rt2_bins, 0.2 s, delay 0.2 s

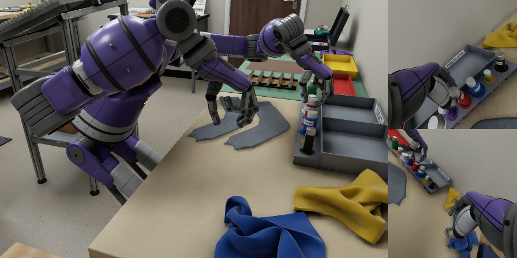R 391 -379 184, 0 0 -100, 97 22 0, 32, tips 15 23 125, 23 70 125, 6 70 126, -10 41 66. L 590 -21 111, 0 0 -100, -97 26 0, 23, tips 15 -27 125, 24 -66 125, 7 -66 126, -10 -43 56. Base. Camera 473 -967 455, -23 86 -45, 97 26 0

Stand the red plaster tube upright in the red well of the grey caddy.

0 128 128 128 128 128 128 170 128 128 128 128 128 128 128 128 128 128 128 128 128 129 126 130 126 128 233 128 128 128 128 128 128 128 128 128 128 128 128 128 128 128
